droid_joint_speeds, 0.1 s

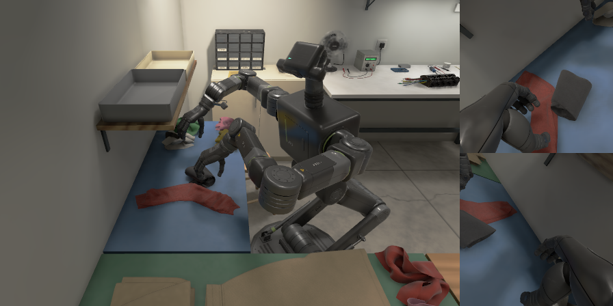R joints 99 94 -80 135 -111 54 -144, 435 -324 905, 20 5 -98, 96 21 20, 70, tips 14 5 125, 21 89 126, 4 89 125, -13 90 122, -27 90 108. L joints 106 18 -88 118 58 -82 79, 441 -55 889, 4 -1 -100, -92 40 -4, 49, tips 15 -15 124, 21 -78 125, 4 -79 125, -12 -79 121, -27 -81 109. Torso joints 171. Base. Camera 702 760 1538, -32 -77 -55, -92 38 0

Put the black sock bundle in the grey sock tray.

[-0.02, -0.40, 0.06, 0.02, -0.11, 0.36, 0.35, 0.21, 0.000, 0.025, 0.000, 0.000, -0.024, 0.000, 0.000, -0.025, 0.000, 0.000, -0.025, 0.000, 0.002, -0.016, 0.004, -0.07, 0.54, 0.06, 0.25, 0.13, 0.39, -0.69, 0.53, 0.000, 0.028, 0.000, 0.000, 0.000, 0.000, 0.000, 0.000, 0.000, 0.000, 0.000, 0.000, 0.000, 0.000, 0.000, 0.000, 0.000, 0.000, 0.00]
